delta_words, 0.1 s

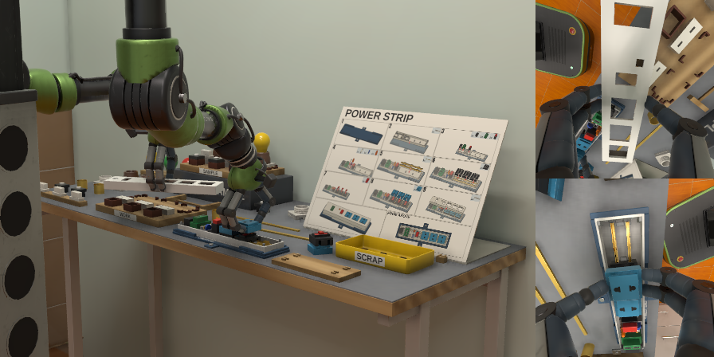R -41 405 1587, 1 100 0, -70 0 -72, 37, tips 0 -27 129, 12 26 131, -12 27 130. L -238 337 1767, 0 100 -1, 25 1 97, 51, tips 0 33 145, 12 -35 146, -12 -35 146. Base. Camera 444, 0 18 98, 100 0 0

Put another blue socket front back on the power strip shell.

R down 9 away 1 tipaway 0 close 15t500504498i500495499m500496499 L right 0 close 15t500466486i500530492m500529493 B500500500
